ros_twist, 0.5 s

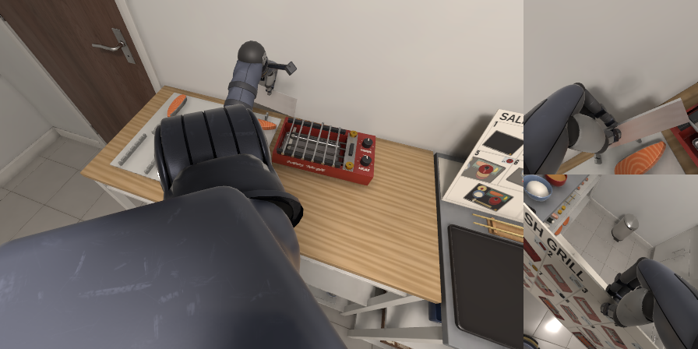R 417 -375 384, -16 14 -98, 73 -65 -21, 0, tips 15 39 125, 20 54 125, 4 50 126, -12 46 121, -27 50 109. L 312 730 180, 6 9 -99, -60 -79 -11, 0, tips 15 -39 124, 17 -51 126, 7 -45 63, -10 -43 56, -22 -42 51. Base. Head 73 56. Camera 72 67 696, 17 53 -83, 95 -30 0

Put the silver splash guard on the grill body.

right_twist: {linear: {x: 0.000, y: 0.000, z: 0.000}, angular: {x: 0.00, y: 0.00, z: 0.00}}
right_gripper: {position: 0.000}
right_thumb: {thumb_x: 0.000, thumb_y: 0.000, thumb_z: 0.000}
right_index: {index_x: 0.000, index_y: 0.000, index_z: 0.000}
right_middle: {middle_x: 0.000, middle_y: 0.000, middle_z: 0.000}
right_ring: {ring_x: 0.000, ring_y: 0.000, ring_z: 0.000}
right_little: {little_x: 0.000, little_y: 0.000, little_z: 0.000}
left_twist: {linear: {x: 0.185, y: -0.139, z: 0.029}, angular: {x: -0.01, y: 0.00, z: 0.04}}
left_gripper: {position: 0.001}
left_thumb: {thumb_x: 0.000, thumb_y: 0.000, thumb_z: 0.000}
left_index: {index_x: 0.000, index_y: 0.000, index_z: 0.000}
left_middle: {middle_x: 0.000, middle_y: 0.000, middle_z: 0.000}
left_ring: {ring_x: 0.000, ring_y: 0.000, ring_z: 0.000}
left_little: {little_x: 0.000, little_y: 0.000, little_z: 0.000}
cmd_vel: {linear: {x: 0.000, y: 0.000}, angular: {z: 0.000}}
head: {pan: 0.00, tilt: 0.00}
